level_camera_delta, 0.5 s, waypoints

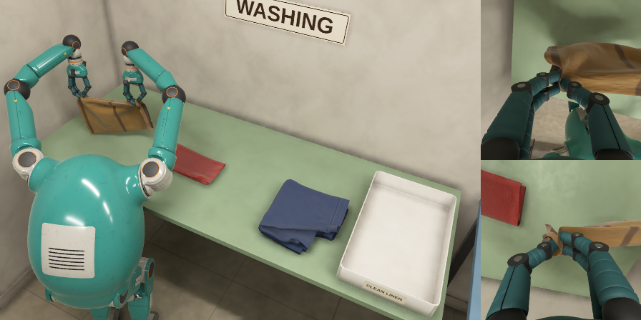R -430 1059 1595, -2 99 -11, -99 0 16, 0, tips 0 -11 145, 12 5 146, -12 8 146. L -680 1062 1640, 0 99 -11, 99 -1 -16, 0, tips 0 7 146, 12 -8 147, -12 -7 146. Base. Camera 1297, 2 66 75, 100 -3 0

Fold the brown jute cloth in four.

R506490536500503500500t500517492i500486493m500486494 L508490542501504500500t500480489i500515493m500513494 B500500500
